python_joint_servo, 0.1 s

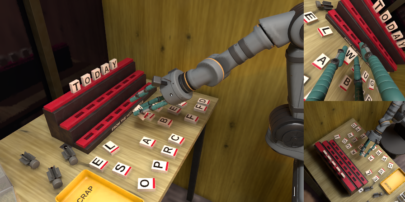R joints -3 -9 4 131 16 -9 85, 686 99 118, 78 13 -61, 61 2 79, 43. Torso joints 576. Base. Camera 323 637 571, 41 -72 -55, -87 -50 0
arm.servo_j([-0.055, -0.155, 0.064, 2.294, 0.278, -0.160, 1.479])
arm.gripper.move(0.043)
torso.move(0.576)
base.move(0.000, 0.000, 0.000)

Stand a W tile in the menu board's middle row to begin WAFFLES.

arm.servo_j([-0.144, -0.118, 0.182, 2.259, 0.390, -0.447, 1.535])
arm.gripper.move(0.041)
